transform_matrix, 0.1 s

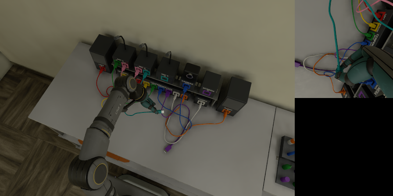R 479 33 158, -22 -82 -53, 62 30 -73, 1, tips 13 30 104, 14 49 105, 6 38 53. Base. Camera 162 -66 1000, 39 17 -91, 38 -93 -1
matrix: -0.753 0.619 -0.224 0.479 0.489 0.298 -0.820 0.033 -0.441 -0.727 -0.527 0.158; gripper: 0.001; thumb: 0.013 0.030 0.104; index: 0.014 0.049 0.105; middle: 0.006 0.038 0.053
base: 0.000 0.000 0.000

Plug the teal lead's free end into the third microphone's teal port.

matrix: -0.912 0.406 -0.052 0.508 0.212 0.359 -0.909 0.040 -0.351 -0.840 -0.414 0.170; gripper: 0.000; thumb: 0.016 0.051 0.095; index: 0.018 0.028 0.095
